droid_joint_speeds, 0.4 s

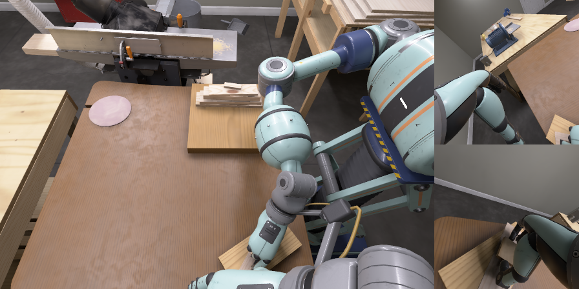R joints 81 -10 -91 85 -126 62 -134, 434 271 20, 0 0 -100, 56 83 0, 28, tips 16 18 107, 16 77 107, 7 45 64, -10 42 56. L joints 90 68 -58 108 77 -91 36, 531 365 262, -1 0 -100, -100 0 1, 96, tips 15 12 123, 21 -106 124, 4 -106 125, -13 -107 122. Torso joints 406. Camera 563 375 659, -2 -56 -83, -100 1 2

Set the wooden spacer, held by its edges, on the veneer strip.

[0.01, 0.00, 0.01, 0.00, 0.01, 0.00, 0.00, 0.63, -0.003, -0.011, 0.012, -0.003, 0.008, 0.011, 0.000, -0.003, 0.021, 0.000, -0.005, 0.018, 0.00, 0.00, 0.00, 0.00, 0.00, 0.00, 0.00, 0.00, 0.000, 0.000, 0.000, 0.000, 0.000, 0.000, 0.000, 0.000, 0.000, 0.000, 0.000, 0.000, 0.000]
